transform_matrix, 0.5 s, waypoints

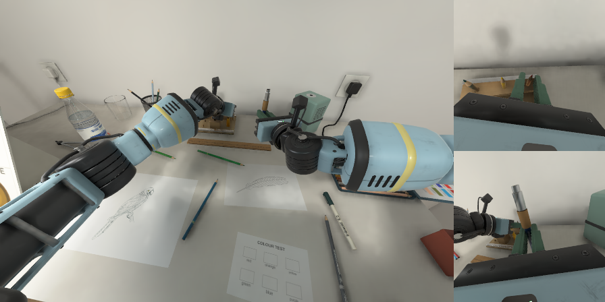R 704 -51 125, 94 34 -9, 34 -94 -1, 10. L 853 75 46, 79 -26 -55, -31 -95 0, 18. Base. Camera 258 10 368, 73 9 -68, 12 -99 0
right matrix: 0.086 0.341 0.936 0.704 0.017 -0.940 0.341 -0.051 0.996 -0.013 -0.087 0.125; gripper: 0.010
left matrix: 0.525 -0.311 0.793 0.853 -0.170 -0.951 -0.260 0.075 0.834 0.002 -0.551 0.046; gripper: 0.018
base: 0.000 0.000 0.000

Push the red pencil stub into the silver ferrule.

right matrix: 0.086 0.342 0.936 0.704 0.017 -0.940 0.341 -0.050 0.996 -0.013 -0.086 0.125; gripper: 0.000
left matrix: 0.524 -0.311 0.793 0.853 -0.171 -0.950 -0.260 0.075 0.835 0.001 -0.551 0.047; gripper: 0.003
